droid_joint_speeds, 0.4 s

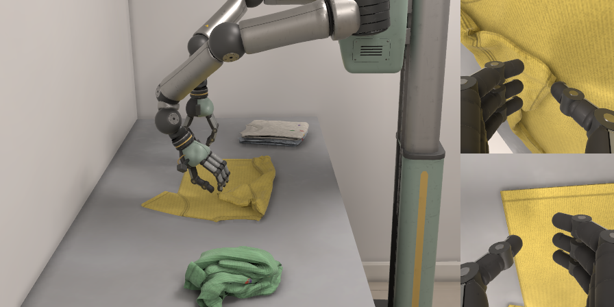R joints 93 18 -124 81 -58 8 -30, 571 -132 90, -1 -1 -100, -100 -7 1, 32, tips 0 -25 145, 23 24 146, 0 24 146, -23 24 146. L joints 83 9 -131 55 -72 43 -66, 480 169 53, -54 -5 -84, 80 -33 -50, 29, tips 0 24 145, 23 -22 146, 0 -23 146, -23 -23 146. Torso joints 835. Base. Camera 200 1886 763, 13 -93 -33, -99 -13 -3

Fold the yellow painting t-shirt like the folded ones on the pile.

[-0.03, -0.02, -0.01, -0.09, 0.03, 0.04, -0.06, 0.76, 0.000, 0.000, 0.000, 0.000, -0.003, 0.000, 0.000, -0.003, 0.000, 0.000, 0.000, 0.000, 0.21, 0.21, 0.17, 0.35, 0.06, -0.32, 0.13, 0.77, 0.000, 0.000, 0.000, 0.000, 0.000, 0.000, 0.000, 0.000, 0.000, 0.000, 0.000, 0.000, 0.000, 0.000, 0.000, 0.000]
